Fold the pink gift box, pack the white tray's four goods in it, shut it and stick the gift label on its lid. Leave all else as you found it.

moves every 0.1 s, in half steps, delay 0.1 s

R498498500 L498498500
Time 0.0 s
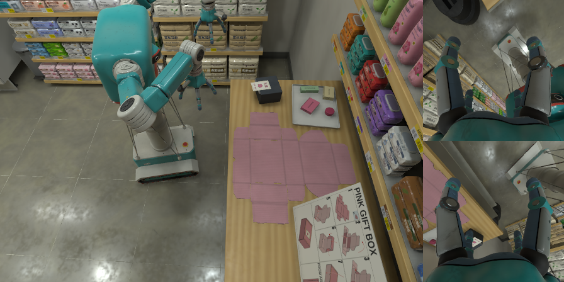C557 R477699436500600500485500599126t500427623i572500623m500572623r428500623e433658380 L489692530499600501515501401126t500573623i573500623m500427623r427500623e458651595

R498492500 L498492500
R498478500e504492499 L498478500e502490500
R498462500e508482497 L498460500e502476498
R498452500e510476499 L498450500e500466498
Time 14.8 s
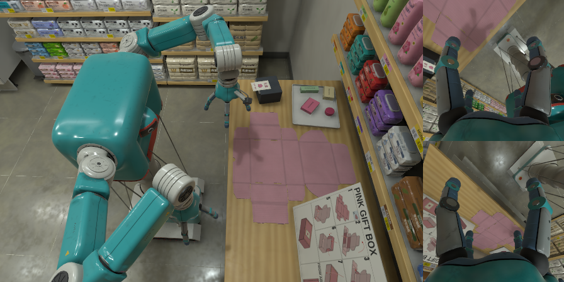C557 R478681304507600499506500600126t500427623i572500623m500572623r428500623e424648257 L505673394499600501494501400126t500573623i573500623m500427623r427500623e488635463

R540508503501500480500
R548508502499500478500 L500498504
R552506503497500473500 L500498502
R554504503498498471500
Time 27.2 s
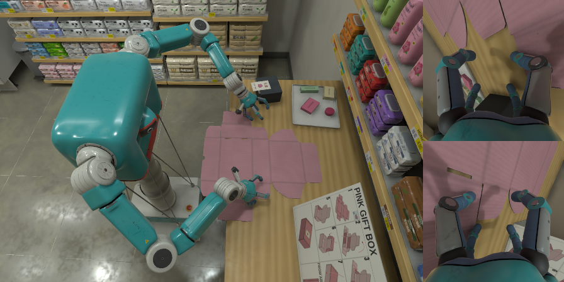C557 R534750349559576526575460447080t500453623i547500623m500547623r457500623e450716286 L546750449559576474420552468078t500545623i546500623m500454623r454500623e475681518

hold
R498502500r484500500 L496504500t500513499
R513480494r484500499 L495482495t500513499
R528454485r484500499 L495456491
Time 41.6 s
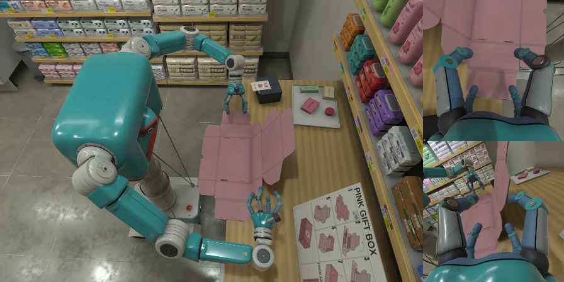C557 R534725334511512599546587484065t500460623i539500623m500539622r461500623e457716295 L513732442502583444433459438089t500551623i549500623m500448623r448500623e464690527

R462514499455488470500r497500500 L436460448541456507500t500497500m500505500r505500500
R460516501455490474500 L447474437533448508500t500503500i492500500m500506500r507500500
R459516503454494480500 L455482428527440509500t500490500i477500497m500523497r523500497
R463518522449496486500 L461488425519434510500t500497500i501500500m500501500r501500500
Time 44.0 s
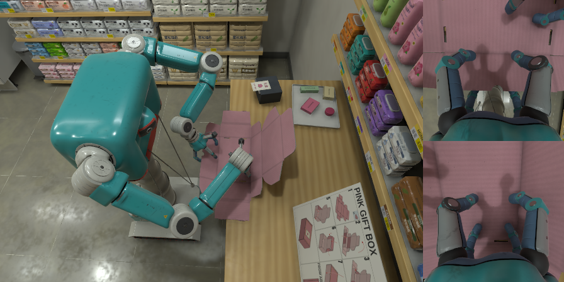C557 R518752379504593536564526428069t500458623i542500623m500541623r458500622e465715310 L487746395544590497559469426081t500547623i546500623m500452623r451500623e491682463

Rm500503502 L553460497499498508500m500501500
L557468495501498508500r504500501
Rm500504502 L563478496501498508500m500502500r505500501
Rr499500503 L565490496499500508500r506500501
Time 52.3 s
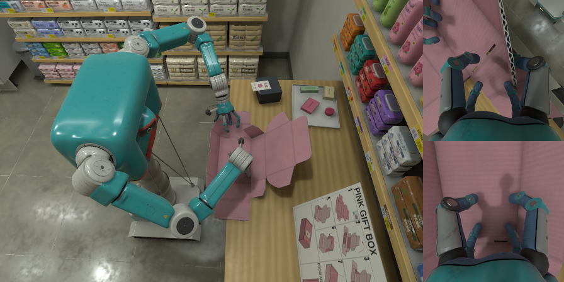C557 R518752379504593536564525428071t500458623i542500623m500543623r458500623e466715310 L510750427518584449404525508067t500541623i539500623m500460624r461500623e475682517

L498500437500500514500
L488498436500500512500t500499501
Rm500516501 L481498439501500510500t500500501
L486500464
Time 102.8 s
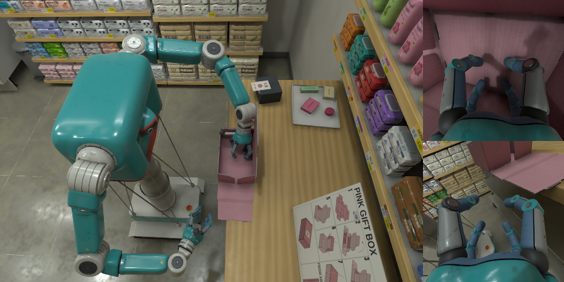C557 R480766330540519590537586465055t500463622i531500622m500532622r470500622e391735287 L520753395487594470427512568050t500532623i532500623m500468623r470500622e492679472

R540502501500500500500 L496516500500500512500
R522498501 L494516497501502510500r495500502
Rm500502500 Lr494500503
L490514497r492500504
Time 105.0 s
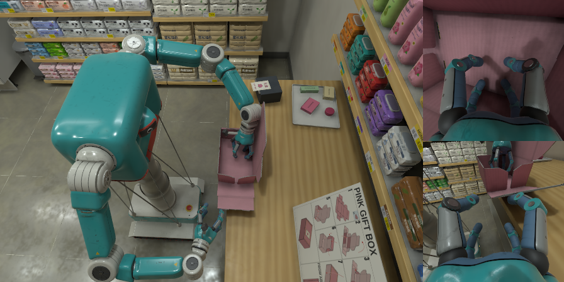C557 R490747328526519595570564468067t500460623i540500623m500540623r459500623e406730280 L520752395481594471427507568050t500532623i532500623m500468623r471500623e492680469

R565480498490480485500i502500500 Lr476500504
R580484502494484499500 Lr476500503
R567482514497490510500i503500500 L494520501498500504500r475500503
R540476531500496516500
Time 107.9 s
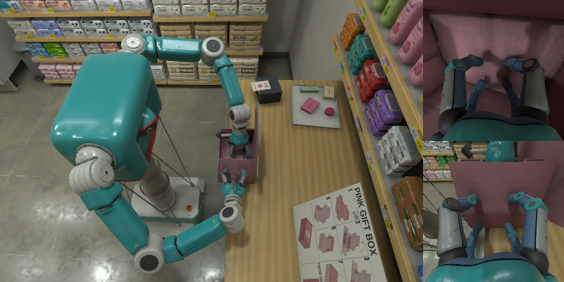C557 R510736360506550586568561460067t500460623i541500623m500540623r459500623e444720285 L518753395500595469429521567050t500532623i532500623m500468623r466500623e493676474

R506506517449500504500
R508508515449500504500e557460513 Lr483500503
R510510513449500506500t500500501e561462526 Lr483500504
R509508511459500505500i502500501 Lr484500504
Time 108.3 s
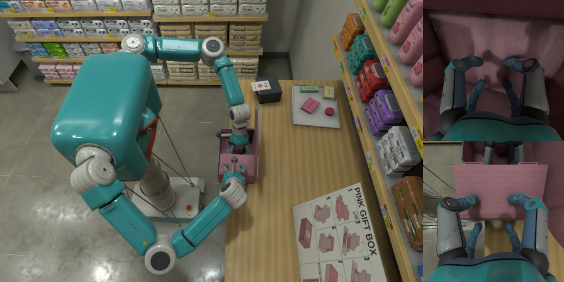C557 R511738363505579561567543439068t500459623i539500623m500540623r459500623e456710287 L518753395500595469429521567050t500532623i532500623m500468623r466500623e493676474

R505504505479500503500
hold
Lr483500503
hold
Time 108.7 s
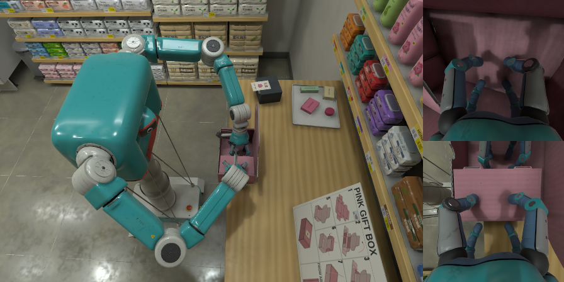C557 R512738363504587550566535434068t500459624i541500623m500540623r459500623e459708288 L519753395500595469429521567050t500532623i532500623m500468623r467500624e493676474

R504504500494500503500 Lr484500503
R506506503483500506500
R507508505475498505500
R507508507473498503500
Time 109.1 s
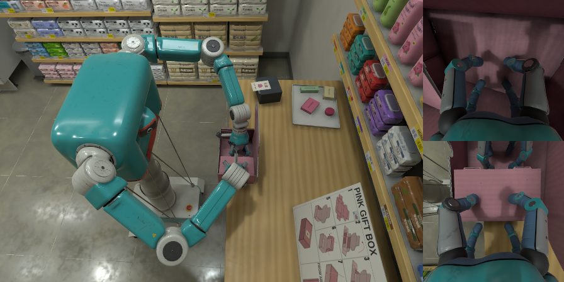C557 R512739364502591542566531431068t500459624i541500623m500540623r459500623e463705291 L519753395500595469429521567050t500532623i532500623m500468623r467500624e493676474

R505510507476500501500 Lr484500503
R505510505476502497500
R506510503477502493500
R506510503479500493500
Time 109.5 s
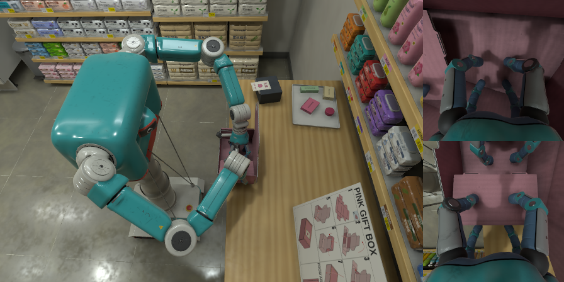C557 R513741364504597524566516426068t500459624i541500623m500540623r459500623e468702296 L519753395500595469429521567050t500532623i532500623m500468623r468500623e493676474

R508512503479500491500 Lr485500503
R508514503479502489500i499500500
R506512503479502489500t500502499
R506512501483502488500
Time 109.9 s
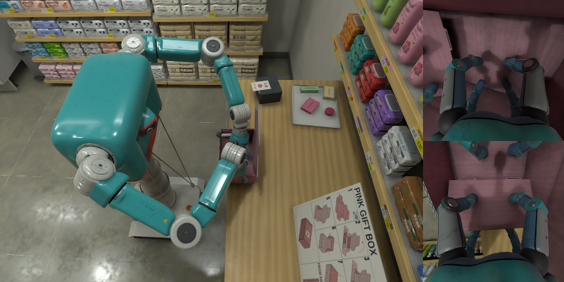C557 R515743365511599509566499425069t500458624i541500623m500540623r459500623e471700300 L519753395500595469429521567050t500532623i532500623m500468623r468500623e493676474

R508510501486502484500
R506510501488502486500t500503500
hold
hold
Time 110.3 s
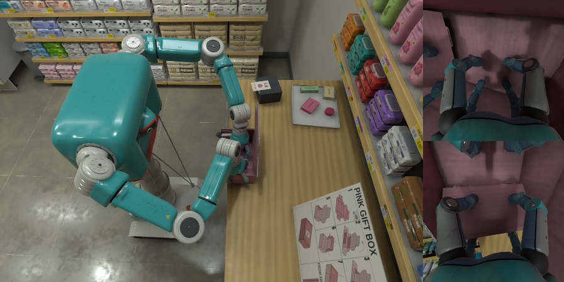C557 R516745365520598499564486424068t500459623i541500623m500540623r459500623e472700302 L519753395500595469429521567050t500532623i532500623m500468623r468500623e493676474

hold
R504504497499500492500t500505500i495500500m500495500r505500500
R509508493498500484500
R509508491498500482500i495500500m500495500r505500500 Lr486500502
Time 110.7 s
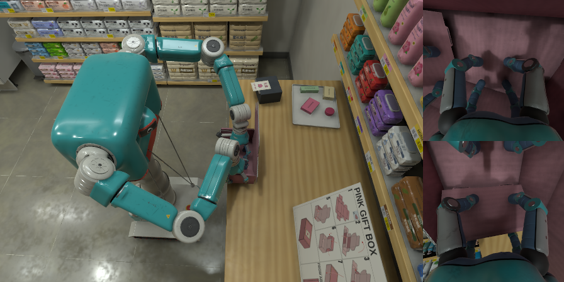C557 R516746365525597498563483424065t500460623i539500624m500539623r461500623e471700301 L519753395500595469429521567050t500532623i532500623m500468623r468500623e493676474

R509508491498500484500t500505500i494500500m500495500r505500500
R509506493498500484500t500505500i494500500m500495500r505500500
R507506493498500484500t500499500i494500500m500495500r505500500 Lr486500503
R507506495500500486500t500499500i494500500m500495500r506500500e489514495 Lt500500501
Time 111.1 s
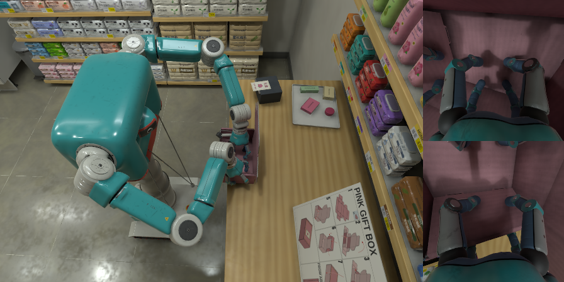C557 R518747364537593497560474425056t500463623i533500624m500533623r467500623e470702298 L519753395499595469429521567050t500532623i532500623m500468623r467500623e493676474

R507506495500500488500i494500500m500495500r506500500
R507506495498500488500i494500500m500495500r506500500
R507506493498500488500i494500500m500495500r506500500 Lr487500503
R507506495500500488500i499500500m500495500r506500500
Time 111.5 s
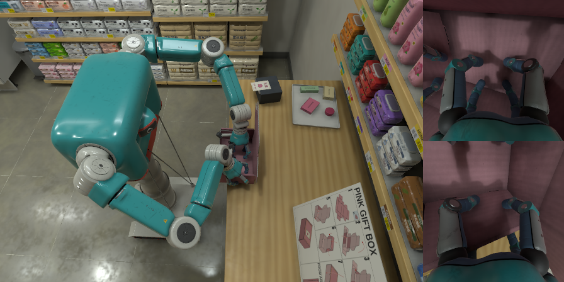C557 R519748363546589496558467425053t500461623i527500624m500527623r473500623e468704297 L519753395499595469429521567049t500531623i532500623m500468623r467500623e493676474

R505504495499500490500m500495500r506500500
R505504495499500492500m500495500r506500500
R507504495499500492500m500495500r506500500 Lt500501500
R507504495499502492500m500495500r506500500
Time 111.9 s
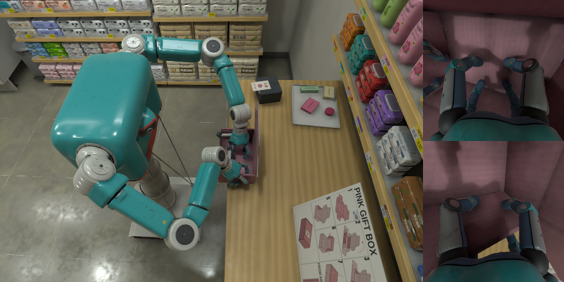C557 R520749362553585497555463425047t500461623i527500624m500522623r480500624e467705296 L519753395499595469429521567049t500531623i532500623m500468623r467500623e493676474

R507504495499502494500m500495500r506500500 Lr488500503
R507504495500500496500m500495500r501500499
R507504493500500496500m500495500 Lt500501501
R505504493499502496500t500505499i491500497m500493497r510500496 Lr488500504
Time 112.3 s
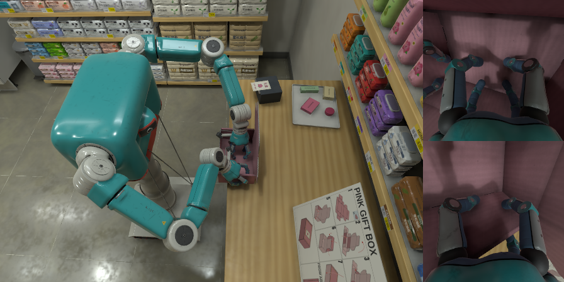C557 R520749362557582497553460425043t500461623i527500624m500517624r482500624e466705295 L519753395499595469429521567049t500531623i532500623m500468623r467500623e493676474

R507504495t500516496i477500490m500481489r524500488
Rt500526491i466500480m500470478r533500477 Lt500502501
R505504495t500528490i463500477m500469476r534500474 Lr489500503
Rt500525491i463500477r533500475
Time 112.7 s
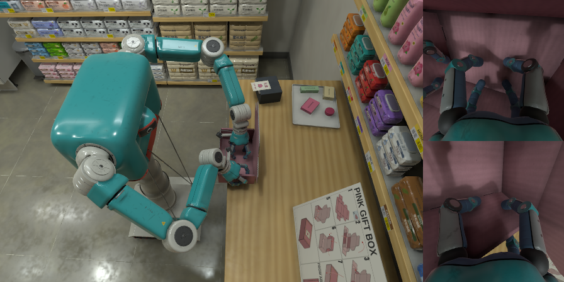C557 R521749362558581496553459425034t500466622i526500623m500514622r486500623e466705295 L519753395499595469429521567049t500531623i532500623m500468623r467500623e493676474

Rt500520492i464500477m500471477
R500504502500500500500t500510496
R499502506t500505498i473500483m500478482r525500479 Lt500502500
hold
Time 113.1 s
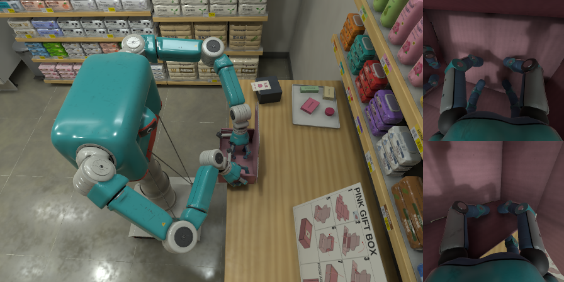C557 R521749360559581495552458426012t500482617i518500620m500507619r493500620e465705295 L519753395499595469429521567049t500531623i532500623m500468623r468500623e493676474

hold
R502500500500500500500 Lr489500503
hold
hold
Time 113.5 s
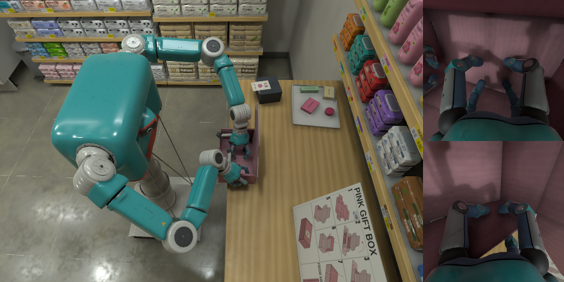C557 R521749360559581495552457426012t500482618i518500620m500507619r493500620e465705295 L519753395500595469429521567050t500532623i532500623m500468623r468500623e493676474

Lr489500503
Rt500503498i483500491m500486490r516500489
Rt500501500i497500499m500497499r503500499 Lt500502501
Rt500499500i501500500m500501500r499500500
Rt500498500i503500500m500503500r497500500
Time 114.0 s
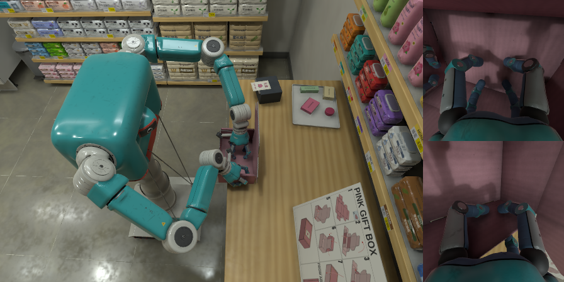C557 R521749360559581495552458426014t500481618i519500620m500508619r492500620e466705295 L519753395500595469429521567050t500531623i532500623m500468623r468500623e493676474

Rt500497500i503500500m500503500
Rr498500500
Lr490500502
Lt500503500
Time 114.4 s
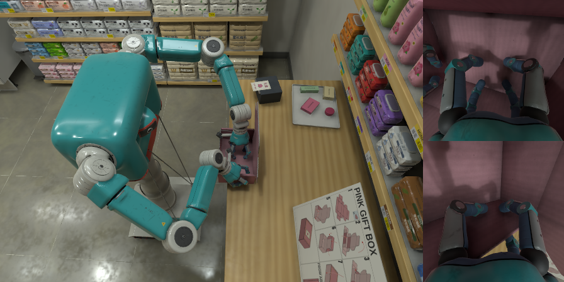C557 R521749361559581495552458426020t500478618i522500620m500511619r489500620e465705295 L519753395499595469429521567050t500531623i532500623m500468623r468500623e493676474

Rt500501500
Rt500503500 Lr490500503
Rt500505500i499500500
Lt500503501
Rt500504499
hold
R502502498t500504498
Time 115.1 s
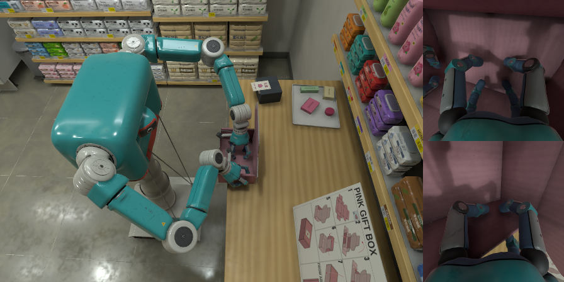C557 R521749361559581495552458426017t500481619i521500620m500511619r489500620e465705295 L519753395499595469429521567050t500532623i532500623m500468623r468500623e493676474

R502508498502500500500
R502512498t500504498 Lt500503502r491500504
R502516498
R502520498
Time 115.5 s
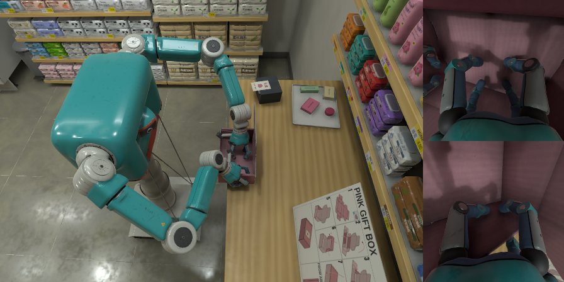C557 R521750361559581497553459425015t500483618i521500620m500511619r489500620e465706294 L519753395499595469429521567050t500532623i532500623m500468623r468500623e493676474

R502522498498502500500t500503499
R502524498
R502524496
R502526496 Lr491500502
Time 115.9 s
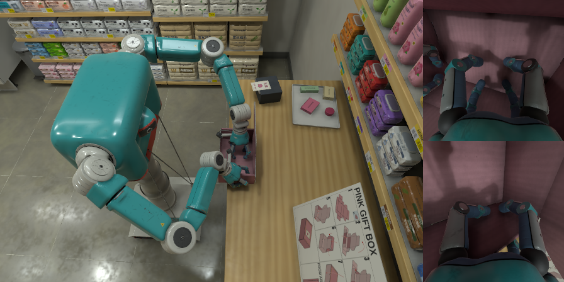C557 R521751361558582498554460425014t500484617i521500620m500512620r489500620e465706294 L519753395500595469429521567050t500531624i532500623m500468623r468500624e493676474

R502526496t500501500m500499499r500500499
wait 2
Rt500498502i503500502m500504502r496500502 Lt500504500
R500516496t500489506i501500503m500508504r493500504
R500508498493506495500t500489506
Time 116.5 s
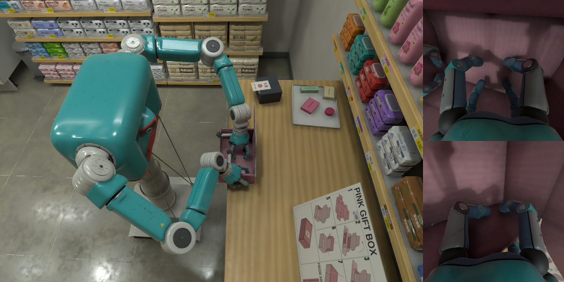C557 R521752361557582499554461425017t500483618i522500621m500513620r487500620e465706294 L519753395499595469429521567050t500531623i532500623m500468623r468500623e493676474

R500502500i497500501
R500496502495504493500i498500500 Lr492500503
R500494502t500509497i485500494m500486494r514500494
R500492502t500520491i472500484m500473484r527500483
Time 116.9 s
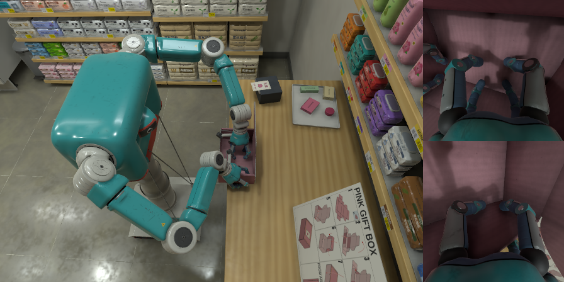C557 R521751360558581495552458426032t500473623i523500624m500519623r482500623e465706295 L519753395499595469429521567050t500532623i532500623m500468623r468500623e493676474

R500490502t500526485i464500473m500466474r534500473 Lt500503501
Rt500519489i467500475m500477482r524500480
R502492502498504498500
Rt500517490 Lt500503502
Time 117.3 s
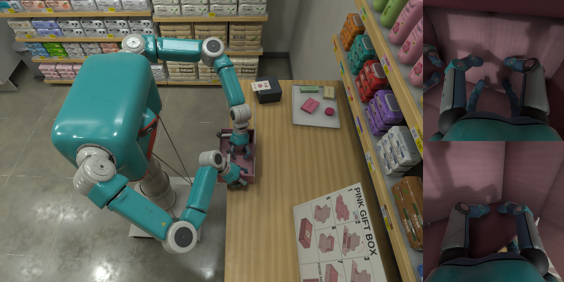C557 R521751360559580495552457426012t500482620i518500622m500508618r493500619e465706295 L519753395499595469429521567050t500532623i532500623m500468623r468500623e493676474

Rr524500480
hold
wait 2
R502498502 Lt500503501
R502504500
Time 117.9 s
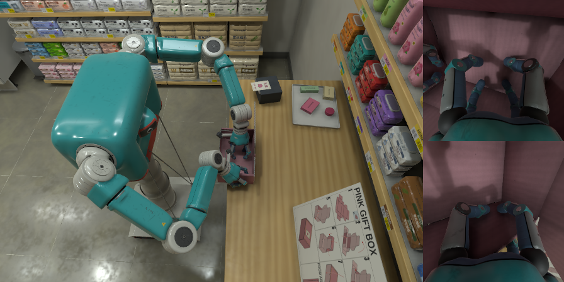C557 R521751360559580495552457426012t500482620i518500622m500508618r493500619e465706295 L519753395498595469429520567050t500532623i532500623m500468623r468500623e493676474

R502508502
R502512502
Lr491500502
R502514502
hold
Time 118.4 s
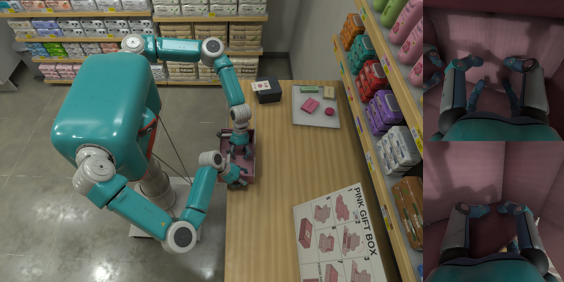C557 R521751360560580495552457426012t500482620i518500622m500508618r493500618e465706295 L519753395499595469429521567050t500532623i532500623m500468623r468500623e493676474

hold
R502500500500500500500
hold
hold
hold
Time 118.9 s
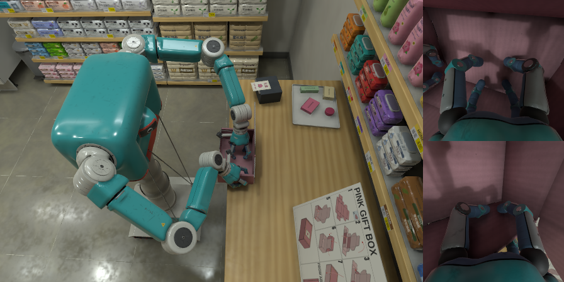C557 R521751360559580496552458426012t500482620i518500622m500508618r493500618e465706294 L519753395499595469429521567050t500532623i532500623m500468623r468500623e493676474

R502498500500500500500
hold
hold
hold
hold
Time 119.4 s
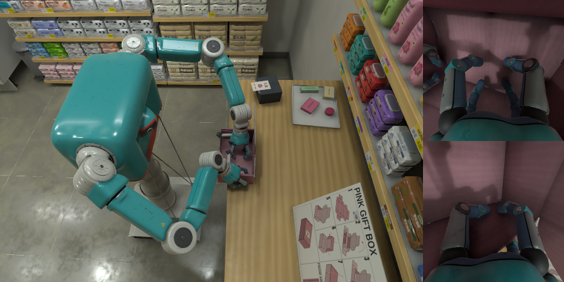C557 R521751360559581496553458426012t500482620i518500622m500508618r493500619e465706294 L519753395499595469429521567050t500532623i532500623m500468623r468500623e493676474

Rt500509496i481500490m500488492r513500492
Rt500499500i499500500m500499500r501500500
Rt500499500i501500500m500501500r499500500
Rt500498500i503500500m500503500r497500500
Rt500498500
Rm500502500
Rr499500500
Lt500502500
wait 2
Lt500502501
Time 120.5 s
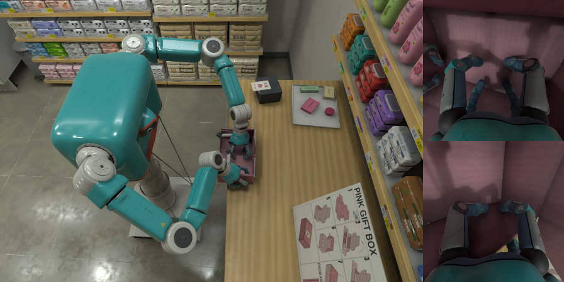C557 R521751360559580496553458426019t500479620i521500623m500511618r489500619e465706294 L519753395499595469429521567050t500532623i532500623m500468623r468500623e493676474

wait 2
R500504500496506500500
R500510500 Lr491500503
R502514502
R502520502i499500499
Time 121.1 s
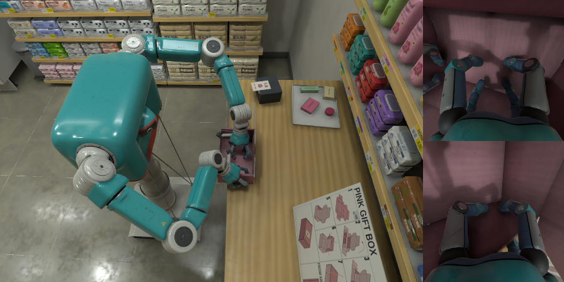C557 R521751360559580495551457426019t500478620i522500623m500511618r489500619e465706295 L519753395499595469429521567050t500532623i532500623m500468623r468500623e493676474

R502524500
R502526500
R502528500 Lt500502502
R502530500
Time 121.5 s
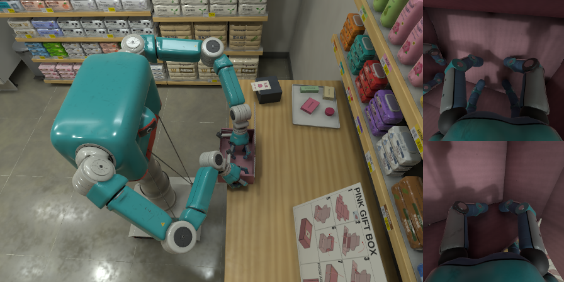C557 R521752360558581496553459426019t500478620i521500622m500511618r489500619e465706295 L519753395499595469429521567050t500532623i532500623m500468623r468500623e493676474

hold
R502530498
hold
hold
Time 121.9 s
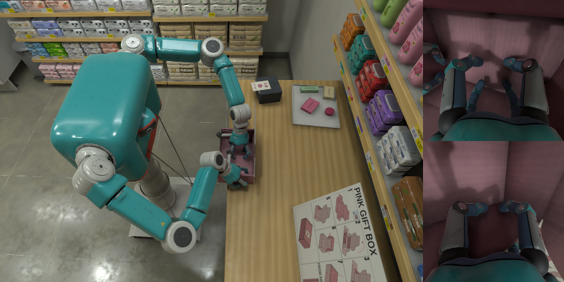C557 R521752360557582496553460426019t500478620i521500622m500511618r489500619e465706295 L519753395499595469429521567049t500531624i532500623m500468623r468500623e493676474

R504520499495506491500t500499503i498500501m500504505r497500504 Lr492500502
R504512500 Lt500503500
R504504500495504489500t500501502i502500501m500502504
R504498500t500504500m500497501r502500501
R504494502495504491500t500505500m500495500r504500500
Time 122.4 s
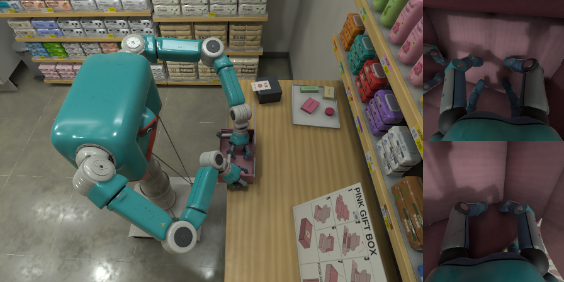C557 R521751360558581495552458425023t500478623i522500623m500515623r486500623e465706295 L519753395499595469429521567050t500532623i532500623m500468623r468500623e493676474

R504492502t500501500m500494500r505500500
R503490504m500494500r505500500
R501488504t500500499m500494500r505500500
R501490504m500494499r505500500
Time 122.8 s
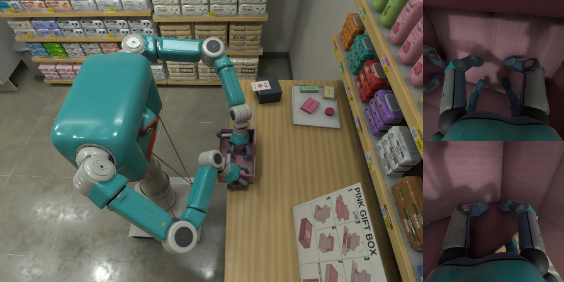C557 R521750360561579494550456426017t500478624i523500623m500509624r491500623e466705295 L519753395499595469429521567050t500532623i532500623m500468623r468500623e493676474

Rm500499499
R502496502t500512495i484500493m500483489r516500490 Lt500502501r492500503
Rt500523488i470500482m500470475r529500476
Rt500529481i463500472m500462462r536500462
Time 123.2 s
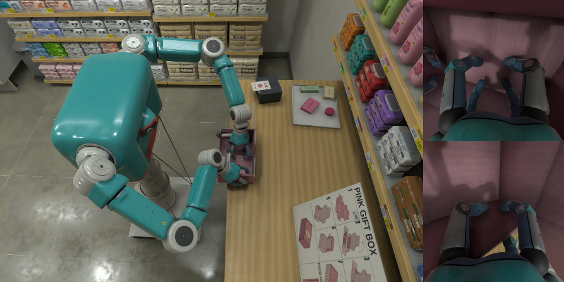C557 R521749360561579493550455425012t500481623i520500622m500507623r493500623e466705295 L519753395499595469429521567050t500532623i532500623m500468623r468500623e493676474

Ri466500474m500463463r535500464
Rt500525483i466500475
Rm500464465r534500466
hold
R500502502
R500508502
R500512502
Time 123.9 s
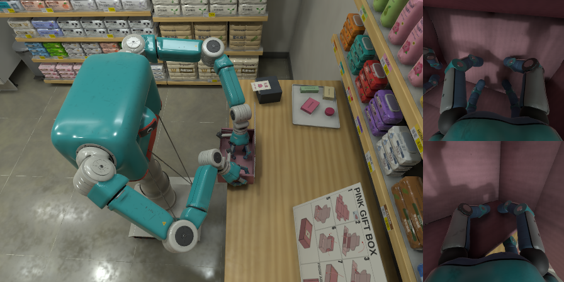C557 R521749360561579493549455425010t500483622i518500621m500506623r494500623e466705295 L519753395499595469429521567050t500532623i532500623m500468623r468500623e493676474

R500516502
hold
hold
R502500500500500500500
hold
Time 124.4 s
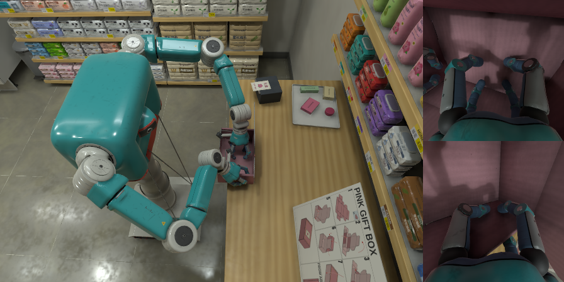C557 R521749360561579494550456426010t500483622i518500621m500506623r494500623e466705295 L519753395499595469429521567050t500532623i532500623m500468623r468500623e493676474

hold
R502500500i466501475m499464465r534501466 Lr493500503
R502498500500500500500i466501475m499464465r534501466
Ri466502475m499464465r534501466
Ri467502475m499464465r534501466
Rm500465465
Rr533500466
Rt500514493i481500490m500480485r519500486 Lt500501501
Rt500499500i499500500m500501500r499500500
Rt500498500i501500500m500503500r497500500
Rt500498500i503500500m500504500r496500500
